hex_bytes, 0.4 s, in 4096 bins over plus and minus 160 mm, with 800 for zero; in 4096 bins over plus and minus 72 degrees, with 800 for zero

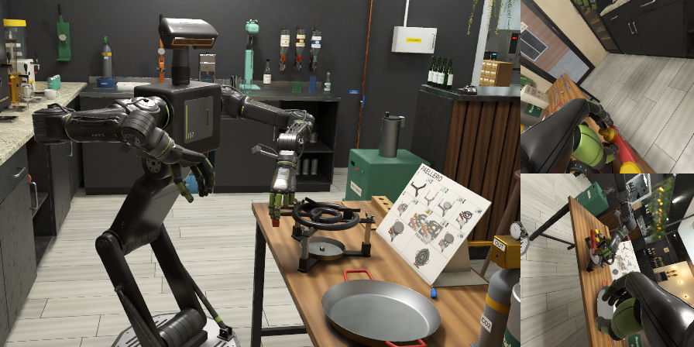R -141 422 1223, 37 91 -19, 62 -9 78, 27, tips 15 26 125, 21 68 126, 4 68 125, -13 69 122, -27 70 109. L 76 566 1501, 0 100 1, 17 -1 98, 31, tips 15 -24 124, 24 -70 125, 6 -69 125, -10 -40 66, -21 -39 60. Base. Camera 734, 1 28 96, 100 -5 0

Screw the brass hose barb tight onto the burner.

800800800800800800B758008008008008008008008008008008008008008008007F98028087FF7FF32BB0B80080080080080080080080C800800800800800800800800800800
